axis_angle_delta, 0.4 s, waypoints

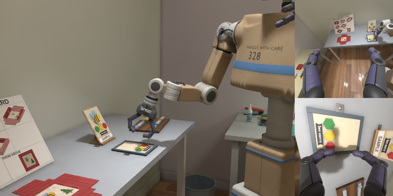R 438 -393 53, 30 -16 -94, 56 -77 31, 41, tips 0 -29 130, 0 28 130. L 347 237 537, 67 -58 -46, -71 -67 -21, 126, tips 0 75 146, 0 -74 147. Base. Camera 1108 801 484, -51 -84 -19, -86 52 0

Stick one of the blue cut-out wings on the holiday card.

right position: -3.1 -5.4 1.1; rotation: -0.68 -0.13 0.72 25.8; gripper: 4.1; thumb: 0.0 0.0 0.0; index: 0.0 0.0 0.0
left position: 0.0 0.0 0.0; rotation: 0.56 -0.69 0.46 0.1
base: 0.0 0.0 0.0
